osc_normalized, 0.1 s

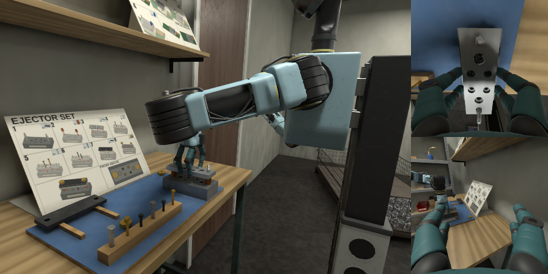R 472 -320 1157, 46 89 -7, 89 -46 2, 112, tips 19 -66 131, 19 66 131, -19 66 131, -19 -66 131. L 407 113 955, 0 0 -100, 2 -100 0, 53, tips 19 34 130, 19 -35 131, -19 -35 131, -19 34 131. Base. Camera 5 774 1226, 46 -87 -20, -88 -47 4

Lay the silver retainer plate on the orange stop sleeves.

[0.000, 0.000, 0.000, 0.000, 0.000, 0.000, -1.00, 0.000, 0.000, 0.000, 0.000, 0.000, 0.000, 0.000, 0.000, 0.000, 0.000, 0.000, 0.000, 0.000, 0.000, 0.000, 0.000, 0.000, 0.000, -0.05, 0.000, 0.000, 0.000, 0.000, 0.000, 0.000, 0.000, 0.000, 0.000, 0.000, 0.000, 0.000, 0.000, 0.000, 0.000]
